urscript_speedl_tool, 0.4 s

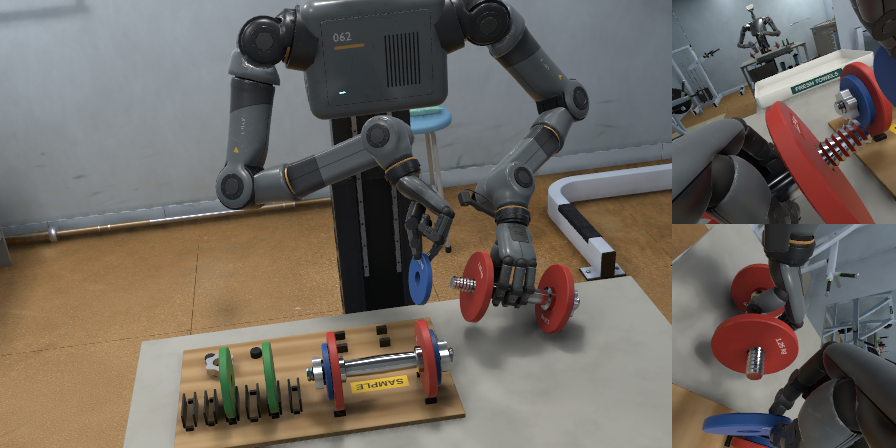R 90 743 1299, -25 85 -47, 95 13 -28, 0, tips 14 36 123, 24 54 124, 6 45 64, -14 43 56. L 221 849 1304, -28 93 -24, -19 19 96, 7, tips 16 -34 122, 24 -57 124, 6 -58 123, -14 -64 121. Base. Camera 1775, -4 46 89, 100 9 0

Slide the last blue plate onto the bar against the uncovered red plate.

speedl(in_tool([0.032, 0.077, -0.005, 0.00, 0.00, 0.00]), a=5) # right
rq_move(255) # right
set_thumb([0.000, 0.000, 0.000]) # right
set_index([0.000, 0.000, 0.000]) # right
set_middle([0.000, 0.000, 0.000]) # right
set_ring([0.000, 0.000, 0.000]) # right
speedl(in_tool([0.000, 0.000, 0.000, 0.00, 0.00, 0.00]), a=5) # left
rq_move(255) # left
set_thumb([0.000, 0.000, 0.000]) # left
set_index([0.000, 0.000, 0.000]) # left
set_middle([0.000, 0.000, 0.000]) # left
set_ring([0.000, 0.000, 0.000]) # left
set_base([0.000, 0.000, 0.000])
